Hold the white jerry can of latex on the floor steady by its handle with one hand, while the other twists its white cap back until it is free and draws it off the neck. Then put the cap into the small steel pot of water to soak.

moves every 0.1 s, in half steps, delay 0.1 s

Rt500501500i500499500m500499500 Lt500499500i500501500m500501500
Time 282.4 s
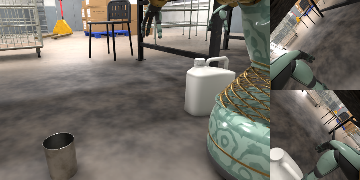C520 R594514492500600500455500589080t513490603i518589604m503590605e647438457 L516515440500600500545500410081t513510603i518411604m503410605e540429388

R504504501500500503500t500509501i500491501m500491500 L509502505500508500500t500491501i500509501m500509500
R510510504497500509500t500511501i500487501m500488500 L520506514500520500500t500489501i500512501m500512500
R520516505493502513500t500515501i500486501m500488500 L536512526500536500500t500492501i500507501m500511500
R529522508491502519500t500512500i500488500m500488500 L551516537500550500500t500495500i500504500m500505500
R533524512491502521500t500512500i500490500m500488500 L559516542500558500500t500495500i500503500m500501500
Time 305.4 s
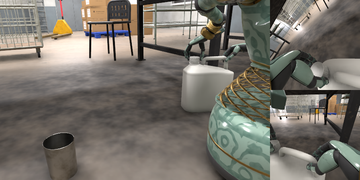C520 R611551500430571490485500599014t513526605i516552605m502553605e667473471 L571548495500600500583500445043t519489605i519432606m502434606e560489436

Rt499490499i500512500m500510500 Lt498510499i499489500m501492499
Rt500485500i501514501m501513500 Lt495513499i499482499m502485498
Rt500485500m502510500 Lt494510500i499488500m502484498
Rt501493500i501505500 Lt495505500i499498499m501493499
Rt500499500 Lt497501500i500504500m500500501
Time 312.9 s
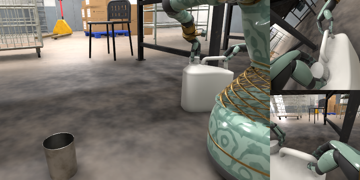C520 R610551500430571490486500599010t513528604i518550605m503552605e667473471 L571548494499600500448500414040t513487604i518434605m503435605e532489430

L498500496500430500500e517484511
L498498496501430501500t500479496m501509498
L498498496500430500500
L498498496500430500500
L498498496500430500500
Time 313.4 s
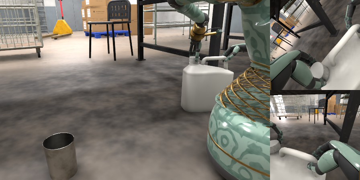C520 R610551500430571490486500599010t513528604i518550605m503552605e667473471 L571547495500600500510500401040t512487604i518434605m503434605e536484432

L498498496500430500500e553512517
L498498496500430500500e554522513
L498500496499430501500
L498498496499436501500
L500498494500446500500
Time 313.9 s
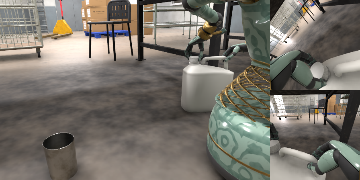C520 R610551500430571490486500599010t513528604i518550605m503552605e666473472 L571547495500600500568500427040t512488604i518435605m504434605e549487436

Rt501511496i500492497m501495498 L500498494500462500500t500486498i499509499m500506499
Rt500502500i500499500m500499500 L500498494499482501500t500498500i500502500m500501500
Rt500499500i500501500m500501500 Lt500501500i500499500m500499500
Rt500497500i500502500m499502500 Lt500503500i500498500m500498500
Rt500496499i500503499m500503499 L500500494500500500500t499504500i500497500m500497500
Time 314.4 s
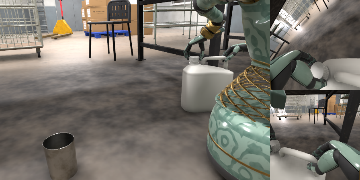C520 R610551500430571490486500599014t513527604i518553606m503554606e666473472 L571547495500600500583500445044t513489605i519432605m504433606e559489436

Rt500493500i500505499m500505499 Lt500506500i499495500m500494500
Rt500487500i500513499m500512499 L500498497t500512500i499488500m500486500
Rt500488501i500514499m501513499 Lt500509500i499487499m500490500
Ri500509500m501508500 Li499493500
Ri500502500m500502500 L500500497i500499500
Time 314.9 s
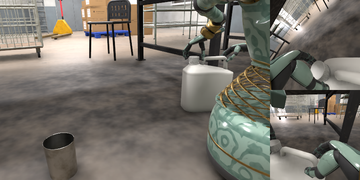C520 R610551500430571490486500599040t513515604i518567605m503567605e667473471 L571547494500600500583500445068t513500605i518419605m504420606e559489436

Rm500498500 Li500502500
Rm500498500 Li500502500
R501498499i500499500
R501496499 L500496497
R503494500 L500490497500502500500
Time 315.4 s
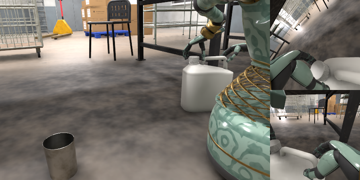C520 R610550500430571490486500599042t513512605i518567605m504567605e667473471 L571547494500600500583500445068t512501605i518420605m504420606e559489436

R506492500 L499480499500508500500e486496500
R511488500 L499472499503516500500
R517482500 L497468497510522498500
R518478501 L497470494518522495500
R517480502 L497476494522520494500
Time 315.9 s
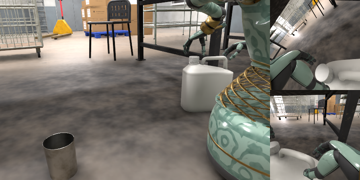C520 R613548500430571490486500599042t513512605i518567605m504566605e670471469 L571542494501600503577502436068t512501605i518420605m504420606e552485436

R513484501 L498484496521526495500t500498500i500502500
R507492498 L500494497514548502500t500495501i500503501m500501500
L500498497507570510500t500499500i500501500
L500500497503580514500t500497500i500502500e443494476
Re504508498 L500500497503584514500t500490500i500507500m500503500
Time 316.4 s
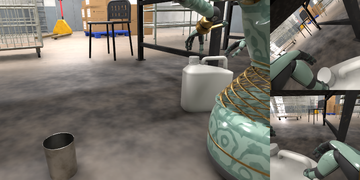C520 R616545501430571490486500599042t513512605i518567605m504566605e673469467 L571538494505598517539513409064t513498605i518422606m504421606e537480433

L500500500505584513500t500501500i500500499m500501500
L500500500505580513500t500498500i500502500m500502500
L500500497505574513500t500504500i500498500m500502500
L501502496503570511500t500502499
L501500496502556507500e534448510
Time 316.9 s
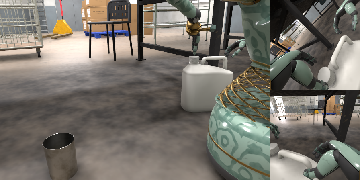C520 R616545500430571490486500599042t513512605i518567605m504566605e674470466 L571539494505599516466517408059t512496605i518425606m504423606e528476428

L500494503504536507500
L502494504506526505500
L503500497502528504500
L500500494502528504500
L498500496502528504500
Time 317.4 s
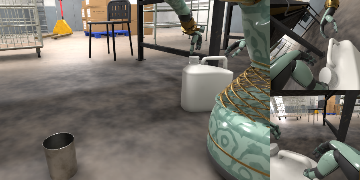C520 R616545501430571490486500599042t513512605i518567605m504566605e674470466 L571538494505599516436516424061t512497604i518424606m504424606e528476428

L500500500495526506500
L501502501486522509500
L503506500482518508500
L500510500480516509500
L500508500486510506500
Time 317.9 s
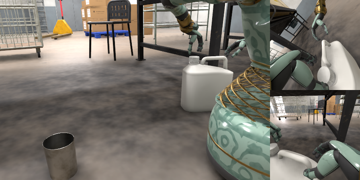C520 R616545501430571490486500599042t513512605i518567605m504566605e674470466 L571539494502600505422505438061t512497604i518424606m504424606e530484429

L501502499493504502500
hold
hold
hold
hold
